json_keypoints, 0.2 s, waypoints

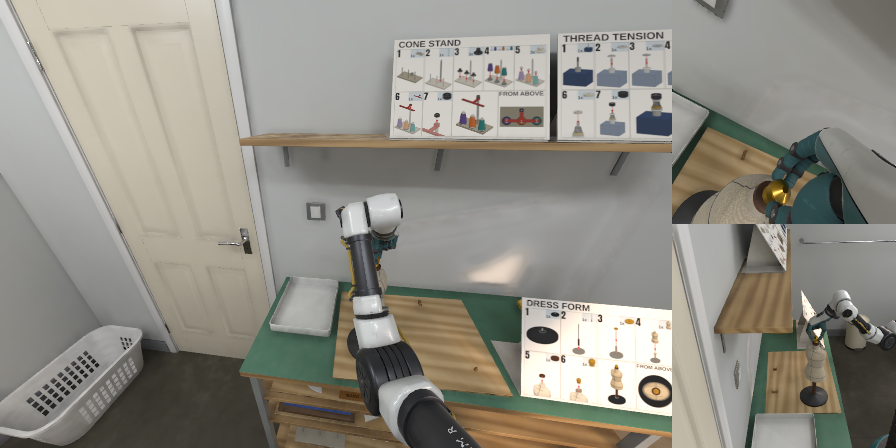R 614 -229 400, 0 2 -100, 89 -45 -1, 19, tips 15 30 124, 23 63 125, 6 64 125, -10 40 58, -21 40 53. Base. Camera 83 -18 789, 88 -15 -44, -17 -99 0
{"arm": {"points": [613.4, -230.9, 520.3, 596.4, -220.1, 400.5, 630.9, -237.5, 400.2], "thumb": [14.8, 29.9, 124.3], "index": [23.4, 63.5, 125.3], "middle": [6.2, 63.6, 124.8], "ring": [-10.1, 40.3, 58.3], "little": [-21.4, 40.4, 53.0]}, "base": [0.0, 0.0, 0.000]}

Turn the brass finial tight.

{"arm": {"points": [613.8, -228.6, 520.5, 607.9, -217.8, 400.6, 621.1, -237.6, 400.5], "thumb": [16.6, 40.0, 122.0], "index": [22.5, 58.7, 124.1], "middle": [6.1, 59.8, 123.3], "ring": [-10.0, 41.1, 56.8], "little": [-21.1, 40.9, 52.3]}, "base": [-0.1, -0.1, 0.000]}
